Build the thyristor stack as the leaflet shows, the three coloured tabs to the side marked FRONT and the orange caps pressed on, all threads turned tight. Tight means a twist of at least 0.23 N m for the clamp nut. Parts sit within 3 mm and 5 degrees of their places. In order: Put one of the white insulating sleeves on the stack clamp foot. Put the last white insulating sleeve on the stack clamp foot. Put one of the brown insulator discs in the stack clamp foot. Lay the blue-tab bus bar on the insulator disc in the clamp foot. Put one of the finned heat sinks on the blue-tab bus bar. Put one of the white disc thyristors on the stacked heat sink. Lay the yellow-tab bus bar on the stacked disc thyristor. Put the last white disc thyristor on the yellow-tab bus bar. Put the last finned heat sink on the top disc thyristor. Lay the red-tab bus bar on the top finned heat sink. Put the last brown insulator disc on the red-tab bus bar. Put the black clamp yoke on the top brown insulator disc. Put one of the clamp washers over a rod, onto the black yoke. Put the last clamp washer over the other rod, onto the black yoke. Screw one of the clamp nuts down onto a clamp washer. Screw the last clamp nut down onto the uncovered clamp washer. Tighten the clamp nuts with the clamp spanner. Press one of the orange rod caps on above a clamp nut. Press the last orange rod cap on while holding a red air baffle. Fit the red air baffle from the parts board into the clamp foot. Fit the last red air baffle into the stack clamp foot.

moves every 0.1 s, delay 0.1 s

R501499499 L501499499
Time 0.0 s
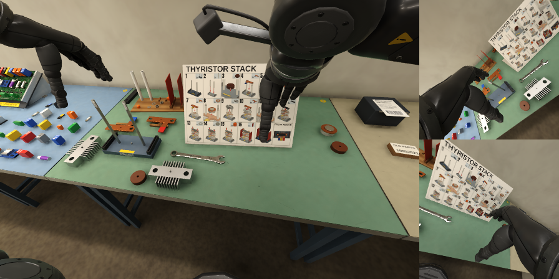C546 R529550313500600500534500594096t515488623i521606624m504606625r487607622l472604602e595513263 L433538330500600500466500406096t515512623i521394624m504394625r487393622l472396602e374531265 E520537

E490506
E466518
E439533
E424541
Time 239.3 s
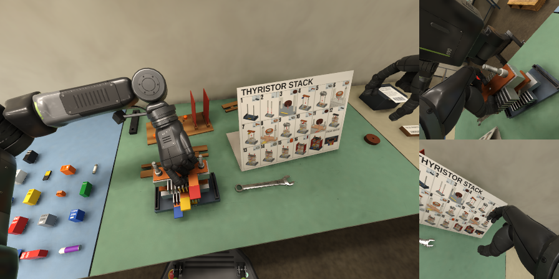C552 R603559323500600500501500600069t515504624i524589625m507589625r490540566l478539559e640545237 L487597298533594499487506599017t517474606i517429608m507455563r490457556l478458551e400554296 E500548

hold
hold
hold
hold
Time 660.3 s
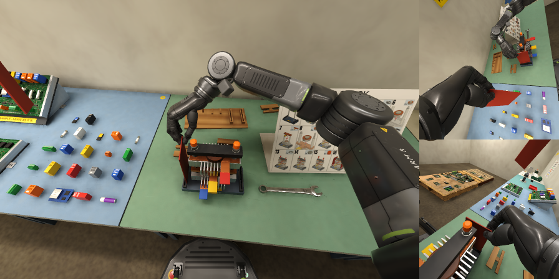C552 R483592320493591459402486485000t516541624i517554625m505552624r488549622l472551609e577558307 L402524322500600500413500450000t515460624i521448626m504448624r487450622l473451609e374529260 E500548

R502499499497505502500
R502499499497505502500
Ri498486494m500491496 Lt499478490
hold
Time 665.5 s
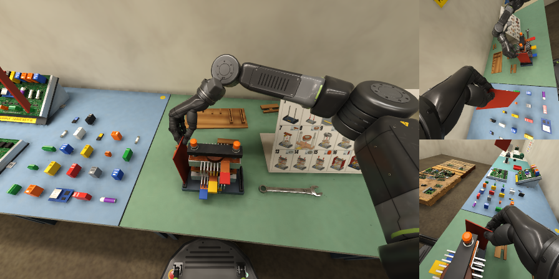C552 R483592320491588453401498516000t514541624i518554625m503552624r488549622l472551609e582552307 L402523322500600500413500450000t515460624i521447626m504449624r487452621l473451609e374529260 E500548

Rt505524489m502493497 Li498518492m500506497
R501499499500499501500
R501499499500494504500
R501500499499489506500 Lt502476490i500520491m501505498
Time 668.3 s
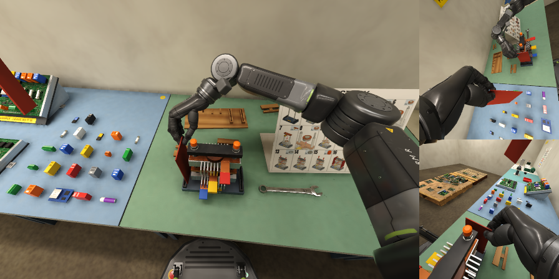C552 R484591320491588453401489499000t516542623i517554625m503552624r488549622l472551609e579558307 L402523322500600500413500450000t517463625i527451625m504450624r487450623l473451609e374529260 E500548

Rm502493496 Li493507497
Rt498523490i499483492m501493497
Li496515493m501505497
Li497520491r500502499
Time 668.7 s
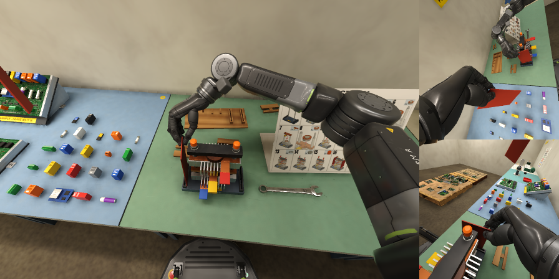C552 R484591320491588453401489499000t516540624i526551624m504554626r488549622l472551609e579558307 L402523322500600500413500450000t517460624i523447627m503450624r487453622l473451609e374529260 E500548

Rt499525489i493486493m501490495
Li494514494r501504498
Rt501525488m502489494 Li497518492
hold
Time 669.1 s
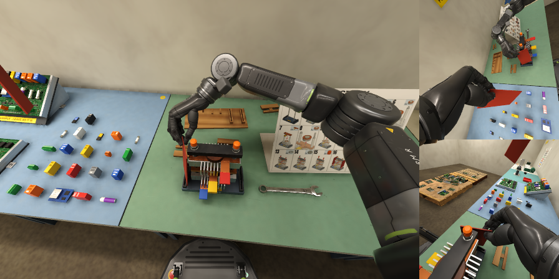C552 R484591320491588453401489499000t514540624i523551624m503555626r488549622l472551609e579558307 L402523322500600500413500450000t516461624i523448626m504450624r487452622l473451609e374529260 E500548

R501499499500501500500t504525489i497487494
R501499499501507498500 Li499521491r500502499
R501500500502513496500t504524489m499490495e512487498
R501500500502518494500
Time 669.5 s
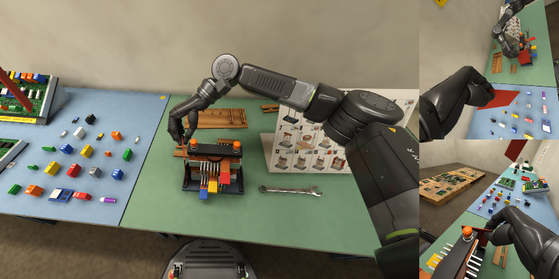C552 R484591320490588454401490504000t513541624i520552625m505555626r488549622l472551609e580557307 L402523322500600500413500450000t515461624i520448626m504450624r487453621l473451609e374529260 E500548

R502501501503519494500
R502501500503518494500
R502501501502515495500t506524489m501489494
R501502500501510497500
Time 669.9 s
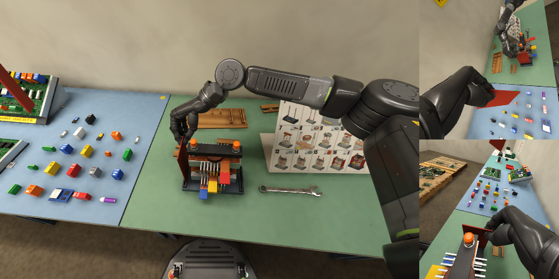C552 R484592321487590460404498527000t513541624i520552625m503555625r488549622l472551609e585551306 L402523322500600500413500450000t515461624i520448626m504450624r487453622l473451609e374529260 E500548

R501504500
R501506498502501500500
R501507497
hold
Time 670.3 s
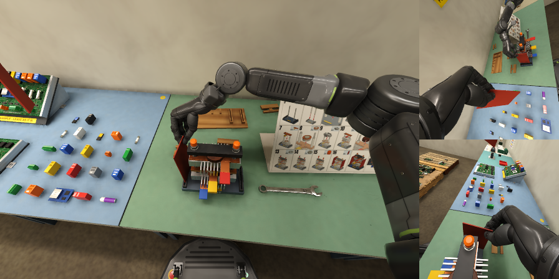C552 R483593321485591462406498533000t513541624i520553625m503554625r488549622l472551609e587548305 L402524323500600500413500450000t515461624i520448626m504450624r487453622l473451609e374529260 E500548

R502507497501499499500
hold
R502507497500499499500
hold
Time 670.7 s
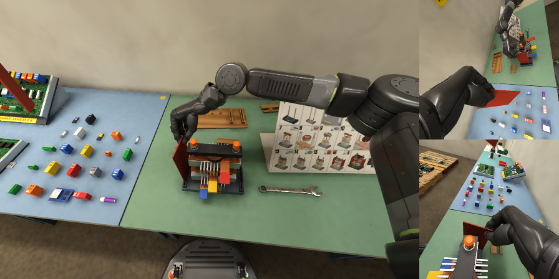C552 R483593321485592463406498533000t514542623i520553625m503554625r488549622l472551609e587548305 L402524323500600500413500450000t515461624i520448626m504450624r487453622l473451609e374529260 E500548

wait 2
R502503496
R502499496
R501497497 Lt501475489m501504498r501501500
R501495498
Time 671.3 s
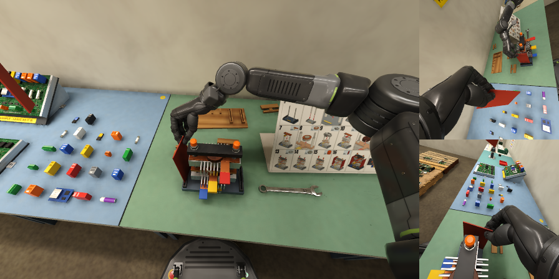C552 R484592321486592462406499533000t514542623i520553625m503554625r488549622l472551609e587548305 L402523323500600500413500450000t515461624i520448626m504450624r487452622l473451609e374529260 E500548

hold
Li499519491m500505497r501503499
Rt506523489
R501498499
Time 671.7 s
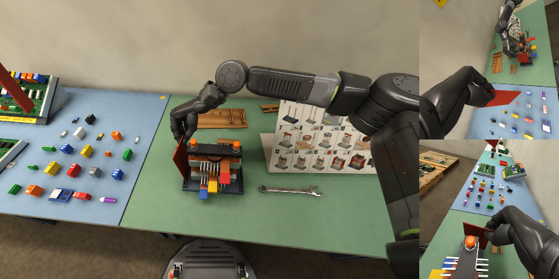C552 R484592321486592462405499533000t514542623i520553625m503554625r488549622l472551609e587548305 L402523322500600500413500450000t515461624i520448626m504450624r487452622l473451609e374529260 E500548

hold
hold
hold
R501499499499498501500
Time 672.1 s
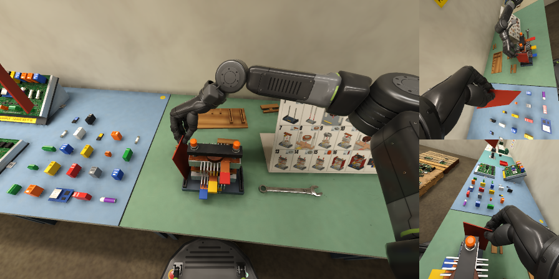C552 R484591321486592462405499533000t514541623i520553625m503554625r488549622l472551609e587547305 L402523322500600500413500450000t515461624i520448626m504450624r487452622l473451609e374529260 E500548

R501499499498496502500
R501499499498495503500
R501499499498495504500
R501499499498495504500
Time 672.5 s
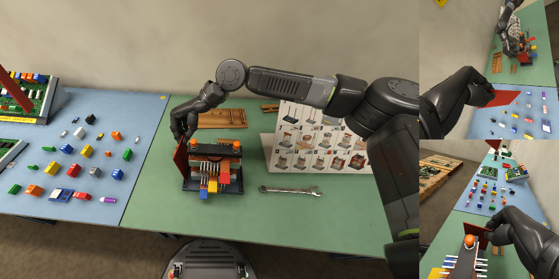C552 R483591320485590460404497528000t514541623i520553625m503554625r488549622l472551609e587550305 L402523322500600500413500450000t515461624i520448626m504450624r487452622l473451609e374529260 E500548

R502500499497495503500 Lm500504498r500503498
R502499499498495503500
R502499498498495503500e497505501
R501499499498495503500
